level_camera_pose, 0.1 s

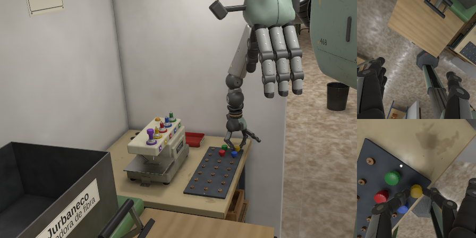R 217 771 1534, 2 100 0, 94 -2 34, 23, tips 0 -22 145, 23 102 129, 0 19 147, -23 103 129. L 139 179 624, 0 100 0, -16 0 99, 126, tips 0 76 145, 23 -74 147, 0 -74 147, -23 -74 147. Base. Camera 803, -3 37 93, 100 7 0
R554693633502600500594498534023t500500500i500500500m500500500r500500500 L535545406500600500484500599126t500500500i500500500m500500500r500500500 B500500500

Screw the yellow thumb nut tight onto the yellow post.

R554693633503600500594497534007t500508497i500496503m500487495r500495504
